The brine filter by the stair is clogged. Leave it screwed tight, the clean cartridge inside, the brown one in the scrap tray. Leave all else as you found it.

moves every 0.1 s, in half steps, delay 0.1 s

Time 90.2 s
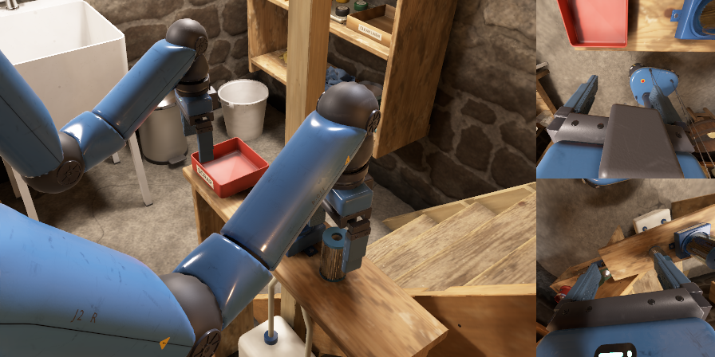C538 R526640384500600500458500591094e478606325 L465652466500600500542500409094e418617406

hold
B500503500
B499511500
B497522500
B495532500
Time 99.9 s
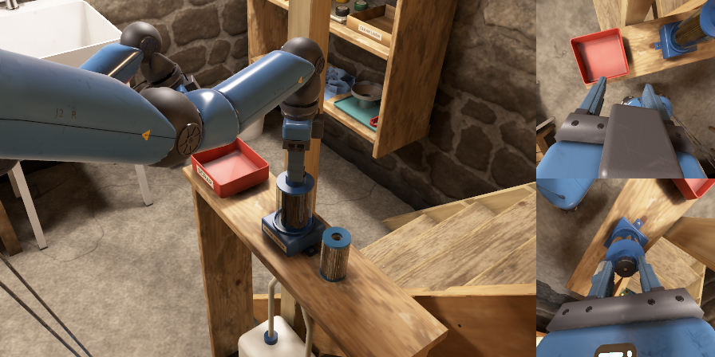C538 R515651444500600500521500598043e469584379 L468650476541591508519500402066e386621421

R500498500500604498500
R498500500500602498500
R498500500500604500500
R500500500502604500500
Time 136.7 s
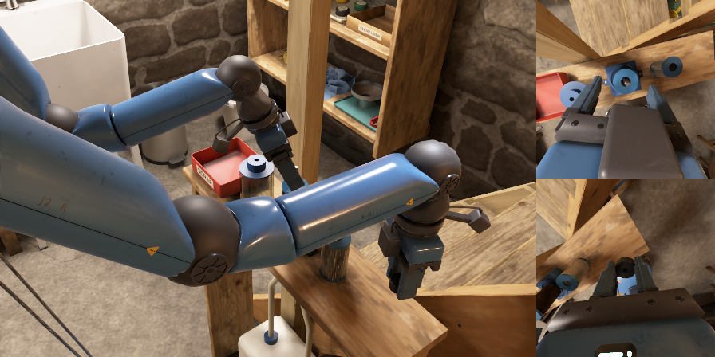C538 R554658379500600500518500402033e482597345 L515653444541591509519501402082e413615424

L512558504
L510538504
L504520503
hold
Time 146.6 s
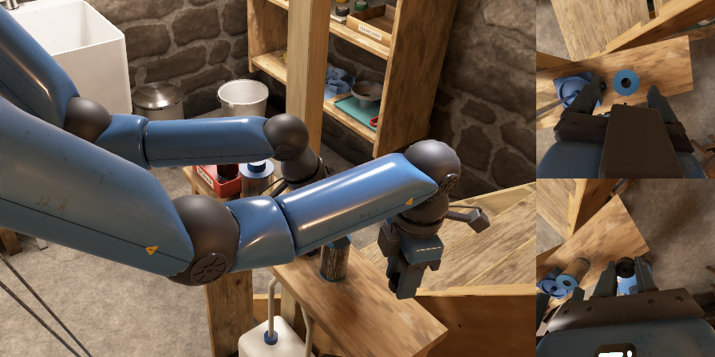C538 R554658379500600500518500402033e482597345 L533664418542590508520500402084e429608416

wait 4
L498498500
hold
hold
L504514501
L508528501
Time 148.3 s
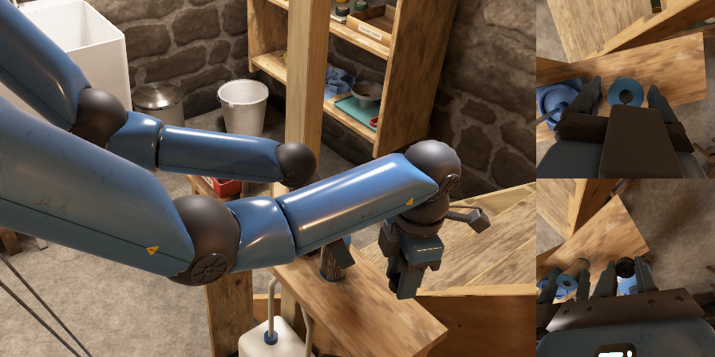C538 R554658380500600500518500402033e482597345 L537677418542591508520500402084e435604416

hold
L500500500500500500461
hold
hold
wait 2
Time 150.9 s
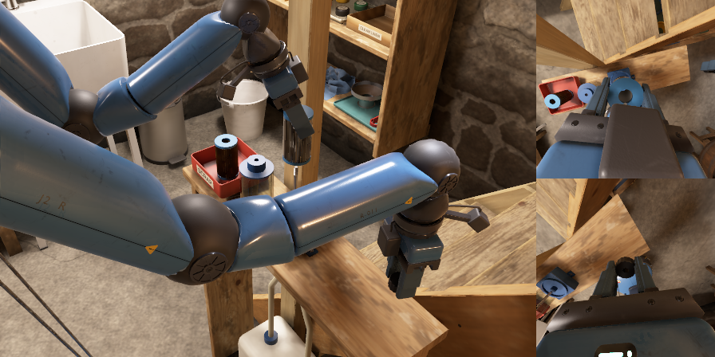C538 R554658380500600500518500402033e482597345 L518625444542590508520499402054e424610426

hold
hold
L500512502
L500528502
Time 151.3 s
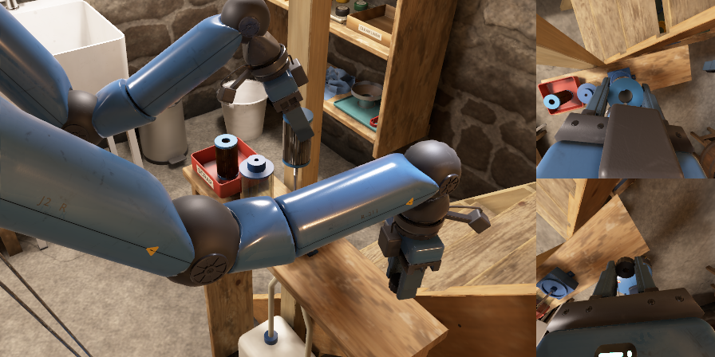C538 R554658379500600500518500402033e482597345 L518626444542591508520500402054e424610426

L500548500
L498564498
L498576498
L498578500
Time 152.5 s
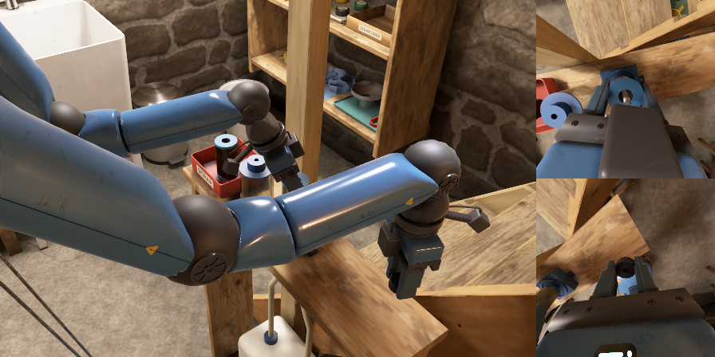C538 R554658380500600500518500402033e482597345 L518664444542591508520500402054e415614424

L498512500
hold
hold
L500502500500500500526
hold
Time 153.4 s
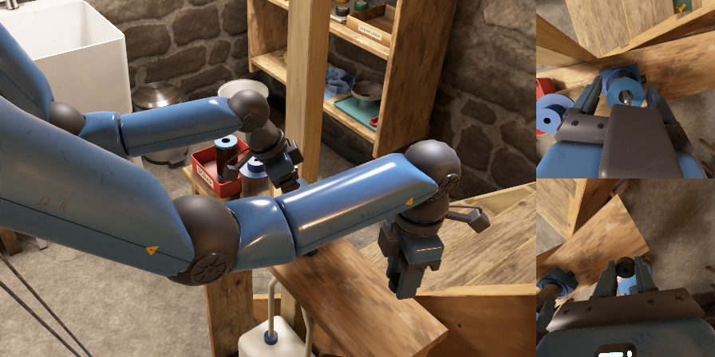C538 R554658380500600500518500402033e482597345 L518667444542590508520500402080e415615424

L498492500
L494480499
L490460498
L485436495
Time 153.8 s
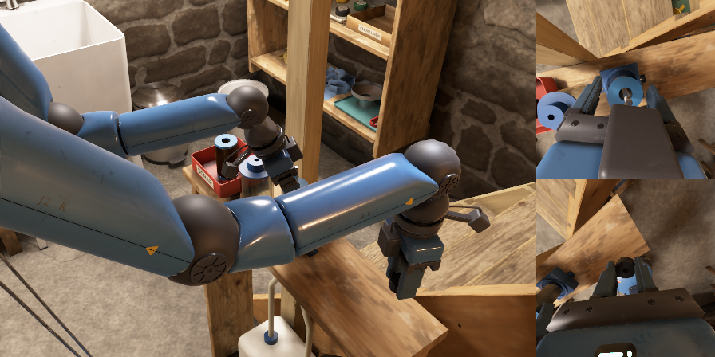C538 R554658380500600500518500402033e482597345 L517664444542590508520500402080e414615424

L475420502
L465416513
L456430531
L446454554
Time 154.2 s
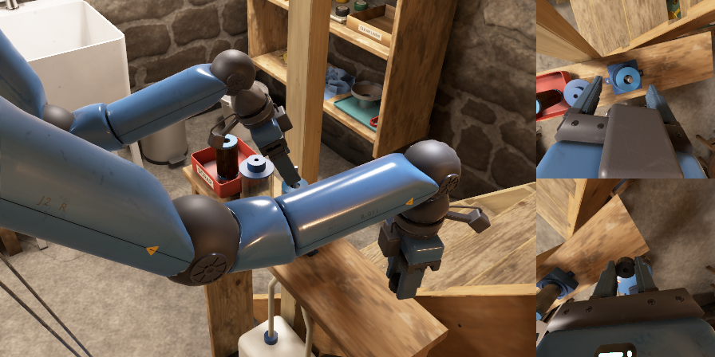C538 R554658379500600500518500402033e482597345 L511647446542590508520500402080e412616424

L442480571
L443500578
L450524571
L462548557
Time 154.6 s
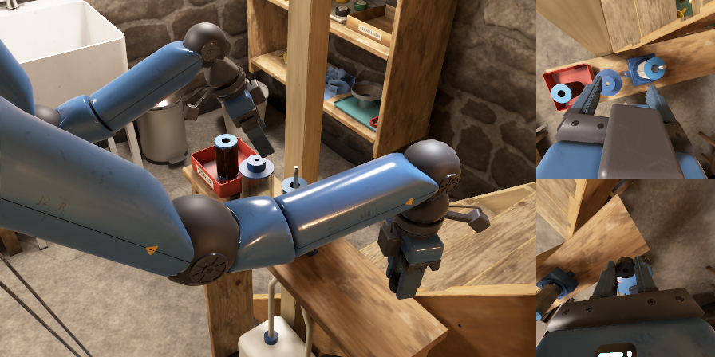C538 R554658380500600500518500402032e482597345 L499644461542590508519500402080e405617427

L476552537
L487540518
L497524508
hold
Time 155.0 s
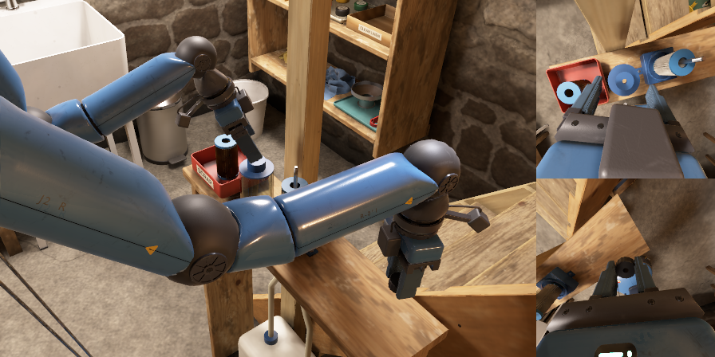C538 R554658380500600500518500402032e482597345 L494654468542590508519500402080e400619427

hold
hold
L498500500
hold
hold
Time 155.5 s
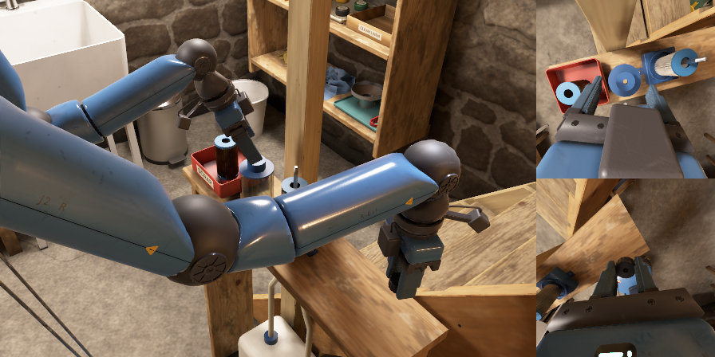C538 R554658380500600500518500402032e482597345 L494655468542590508520500402080e400619427

hold
L502508500500500502484
L506520501
L512532500
L514542500
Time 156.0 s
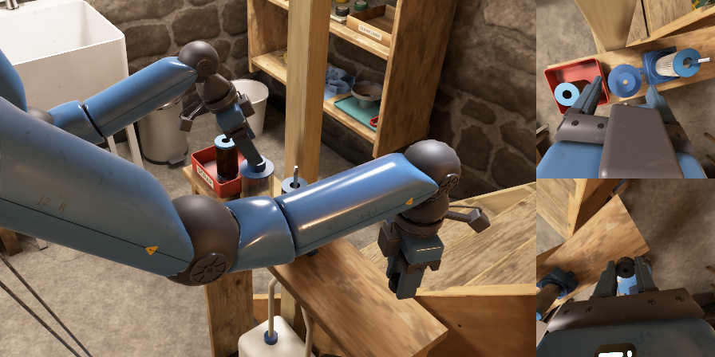C538 R554658379500600500518500402032e482597345 L495657468541591508520500402080e401618427

L510536502
L506524501
L504510501
hold
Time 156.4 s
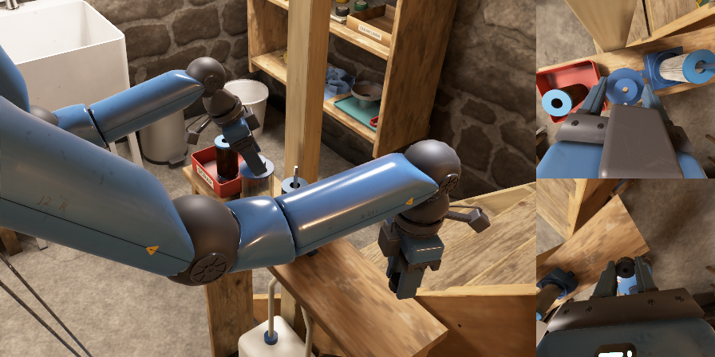C538 R554658380500600500518500402032e482597345 L497665469541591508520500402064e402618428

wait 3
L500500500500500500460
L500500500500500500460
L500500500500500498460
hold
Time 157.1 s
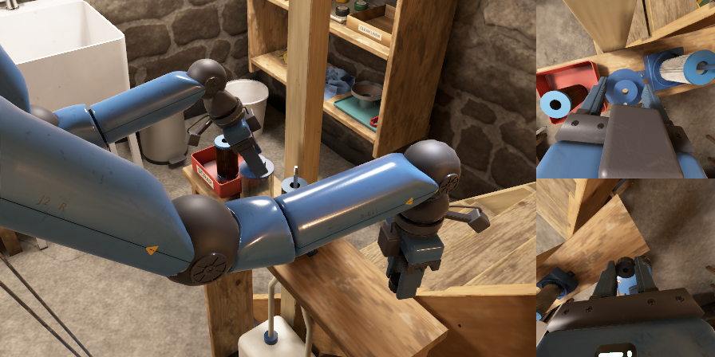C538 R554658380500600500518500402032e482597345 L497665469541591508520500402064e402618428

L498500498500500500500
L498498498500500500460
L500498500500500500461
hold
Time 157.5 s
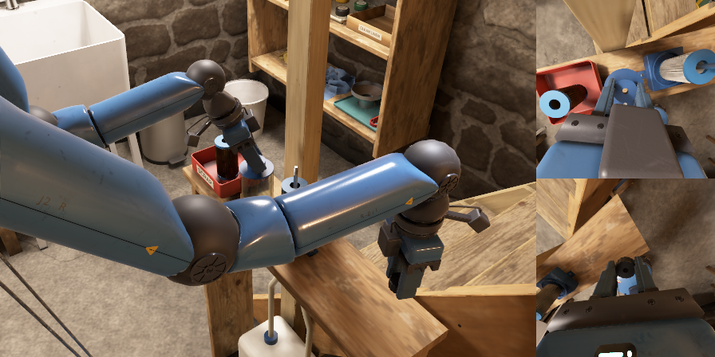C538 R554658380500600500518500402032e482597345 L497665468542591508520500402037e402618428

L500490500
L500476500
L500454500
L498424500
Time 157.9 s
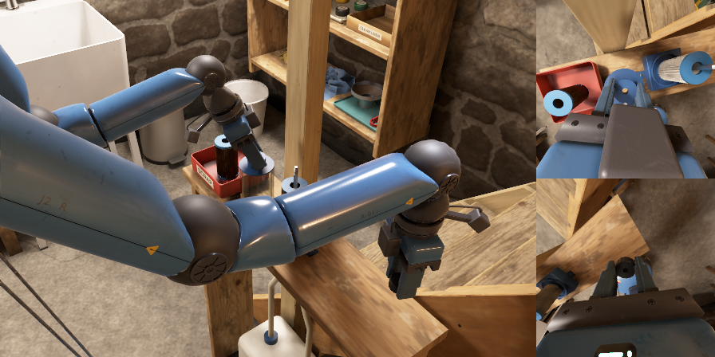C538 R554658380500600500518500402032e482597345 L497662469541591508520500402037e402618428

L498404500
L500396500
L500396500
L500394498
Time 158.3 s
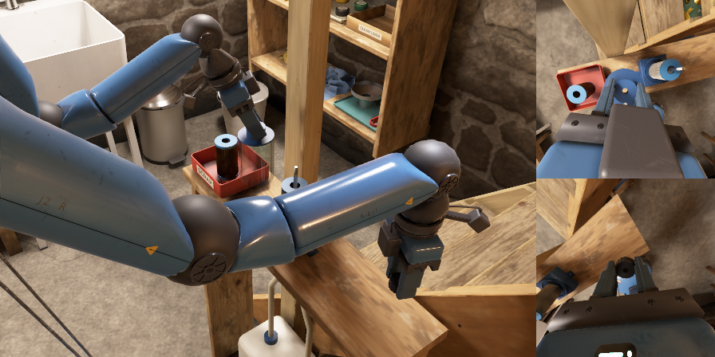C538 R554658380500600500518500402032e482597345 L497641469542591508520500402037e406617430

L508396491
L518400479
L531416459
L549440439
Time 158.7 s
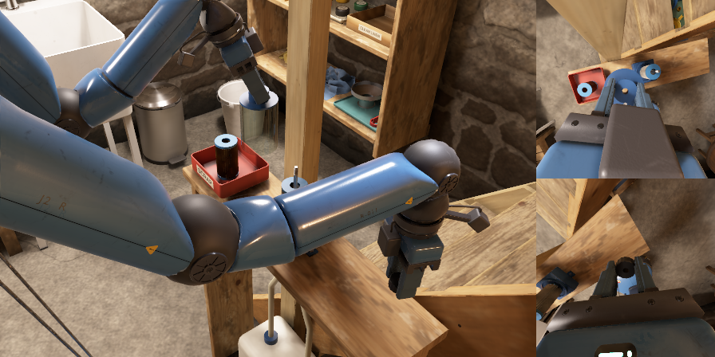C538 R554658380500600500518500402032e482597345 L500619465542591508520500402037e415613433

L559466425
L564488419
L554516430
L537548449
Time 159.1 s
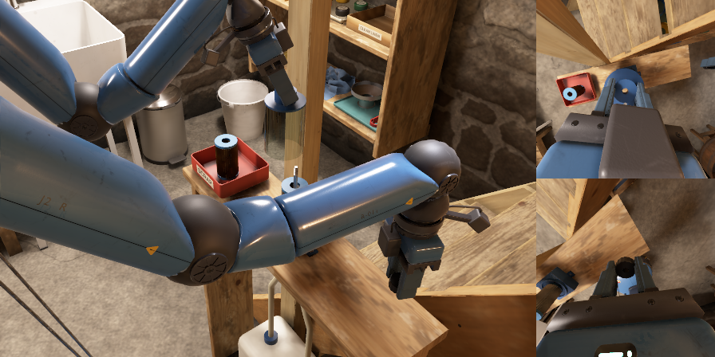C538 R554658379500600500518500402032e482597345 L513613449541591508520500402037e426609430

L519560473
L506548491
L498530500
L498512502
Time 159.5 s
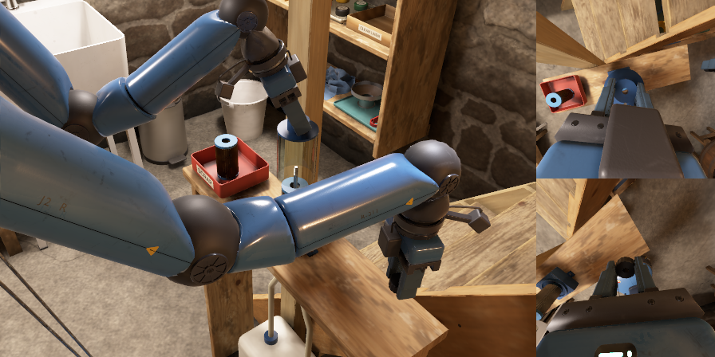C538 R554658380500600500518500402032e482597345 L517625444541591508520500402037e424610426

hold
hold
L498510500
L498528500
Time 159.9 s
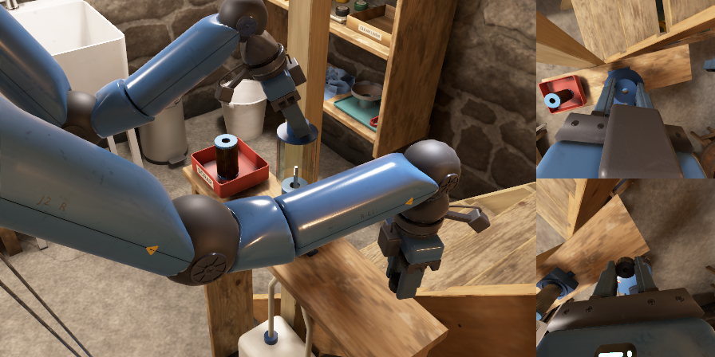C538 R554658380500600500518500402032e482597345 L517626444542591508520500402037e424610426

L498550500
L498566500
L498572500
L498570500
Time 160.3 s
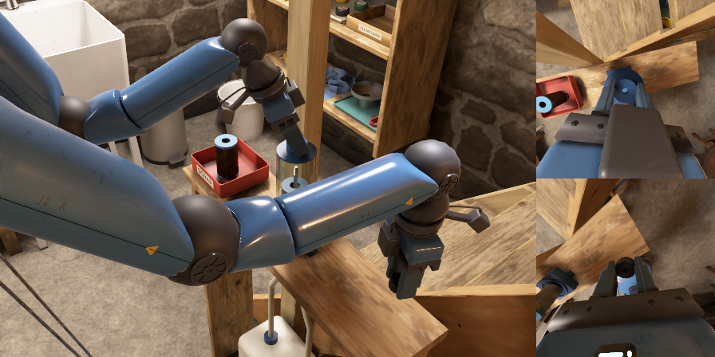C538 R554658380500600500518500402032e482597345 L517638444541591508520500402037e420612425

L500554500
L498538500
L498530500
L498528500
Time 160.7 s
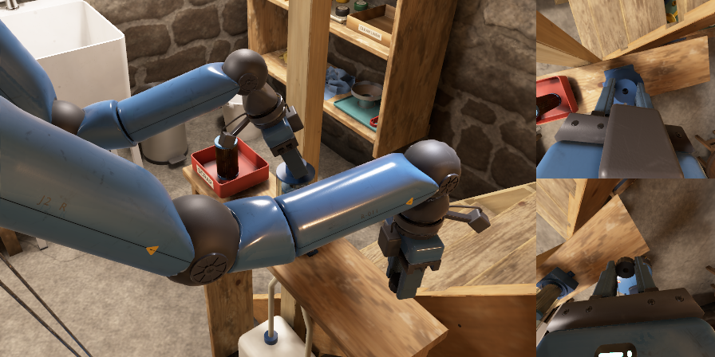C538 R554658380500600500518500402032e482597345 L517650444542591508520500402037e416614424

L498526500
L498522500
hold
L500502500
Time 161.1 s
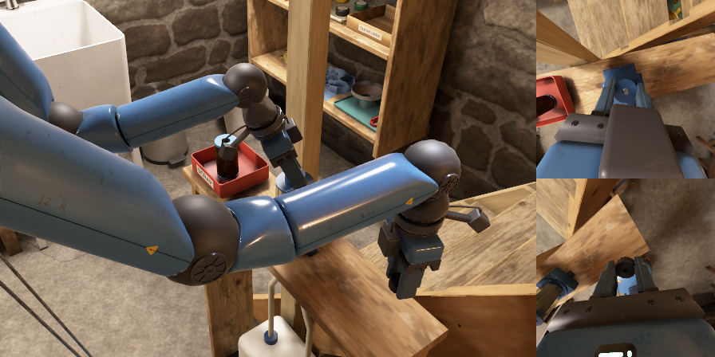C538 R554658380500600500518500402032e482597345 L517655444542591508519500402037e415615424

hold
hold
L500502500500500500533
hold
hold
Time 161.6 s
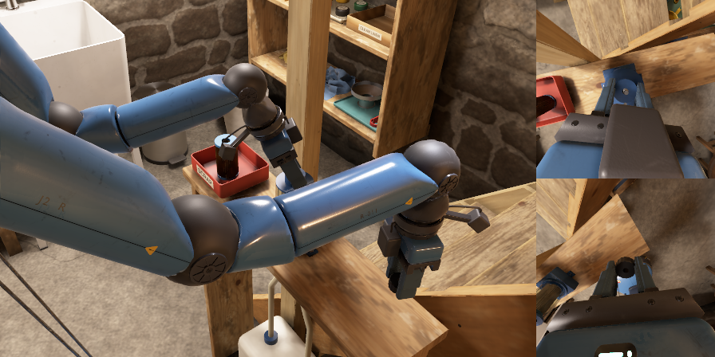C538 R554658379500600500518500402032e482597345 L517655444542591508520500402037e415615424

hold
hold
hold
R498498502 L498496500
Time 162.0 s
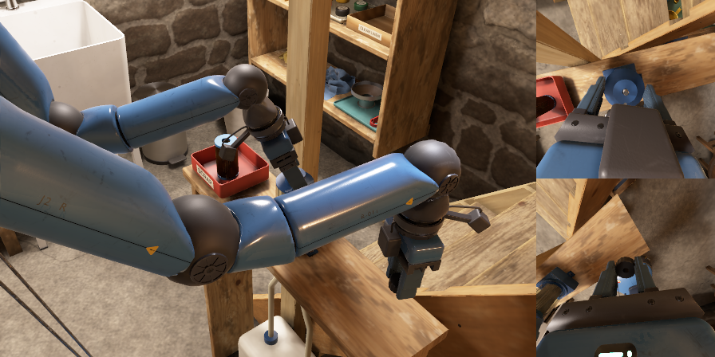C538 R554658380500600500518500402032e482597345 L517655444542591508520500402070e415615424

R494494511500498500500 L488488496
R486492524500494500500 L476480496
R474484544500488500500 L453466500
R463478565500484500500 L430458507
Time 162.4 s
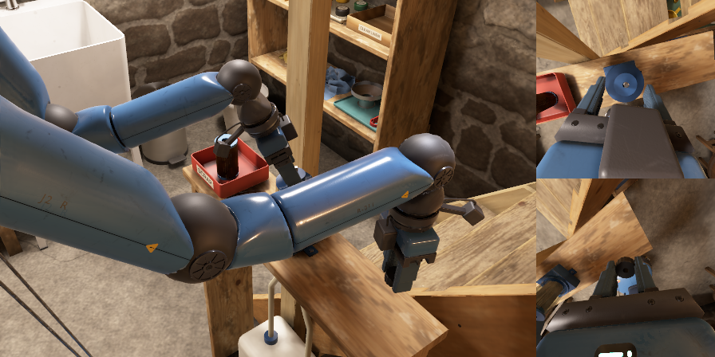C538 R552657383500600500521500402032e481597346 L513652443542591508519500402070e413615424

R455474576500482500500 L420470529
R452474581500480500500 L416490553
R452474583500480500500 L418502566
R454474584500480500500 L422506568
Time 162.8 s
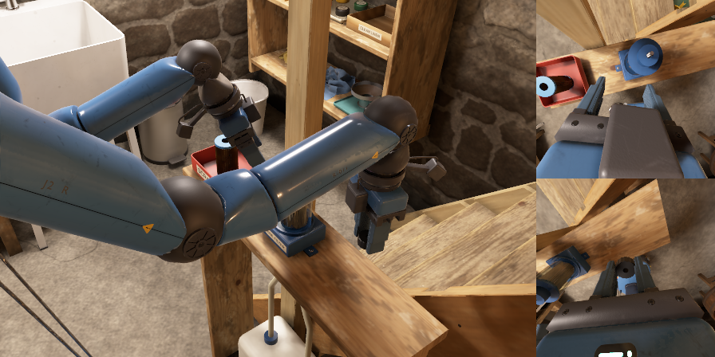C538 R542652400500600500535500406032e477597353 L495647451542590508519500402070e400619423

R454474582500480500500 L424508569
R454474582502480500500 L424508569
R454474582502480500500 L426508565
R452474581500478500500 L431506560
